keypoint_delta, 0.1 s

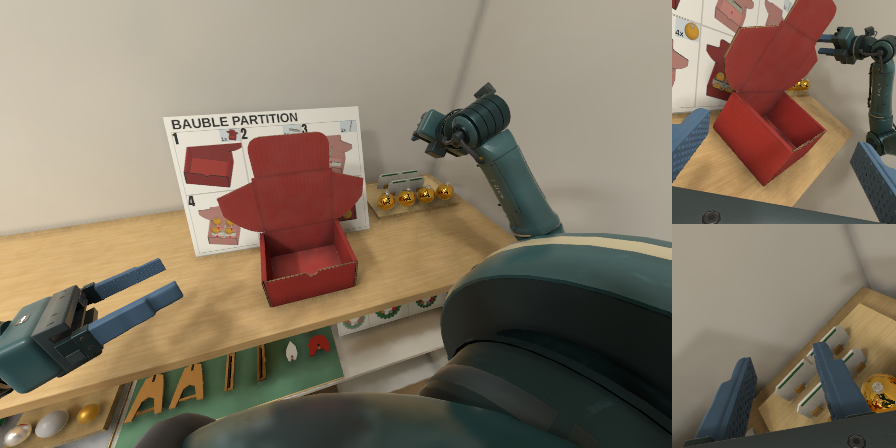R 223 193 559, -1 45 89, 91 37 -17, 45. L -233 244 182, 68 7 73, 71 -35 -61, 110. Base. Camera 1208, 0 63 77, 100 0 0

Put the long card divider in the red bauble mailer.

R485510540536546481500538464 L500500500 B500500500
